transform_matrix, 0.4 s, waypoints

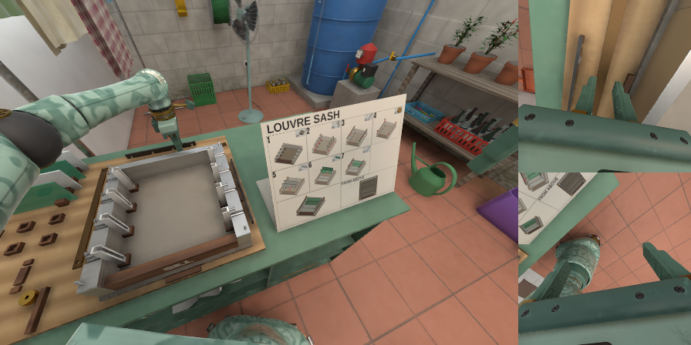R 402 -363 1058, -1 -1 -100, -1 -100 1, 110. L 652 346 824, -1 -1 -100, -89 -46 2, 26. Base. Head 5 50. Camera 198 7 1245, 64 6 -77, 9 -100 0
right matrix: 1.000 -0.007 -0.007 0.402 -0.007 -1.000 -0.007 -0.363 -0.007 0.007 -1.000 1.058; gripper: 0.110
left matrix: 0.457 -0.889 -0.013 0.652 -0.890 -0.457 -0.010 0.346 0.003 0.016 -1.000 0.824; gripper: 0.026
base: 0.000 0.000 0.000
head: 0.094 0.871

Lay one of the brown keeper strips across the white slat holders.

right matrix: 1.000 -0.007 -0.007 0.401 -0.007 -1.000 -0.007 -0.364 -0.007 0.007 -1.000 1.058
left matrix: 0.464 -0.886 0.008 0.656 -0.886 -0.464 -0.003 0.347 0.006 -0.006 -1.000 0.784
base: 0.000 0.000 -0.001
